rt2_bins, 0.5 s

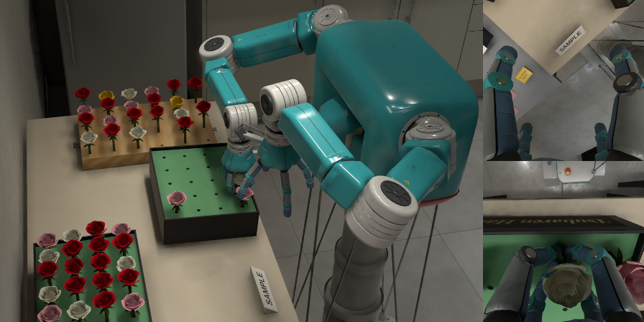R 337 -91 50, 0 1 -100, 74 67 1, 12, tips 0 -13 124, 12 0 123, 0 12 123, -13 0 123. L 349 227 305, 0 0 -100, 0 -100 0, 126, tips 0 73 123, 73 0 123, 0 -73 123, -73 0 123. Base. Camera 752 1315 1259, -23 -76 -61, -96 26 3

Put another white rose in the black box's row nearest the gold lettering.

0 128 128 139 128 128 128 145 128 118 128 138 128 128 128 137 128 119 128 128 128 128 128 128 128 128 0 128 128 128 128 128 128 128 128 128 128 128 128 128 128 128
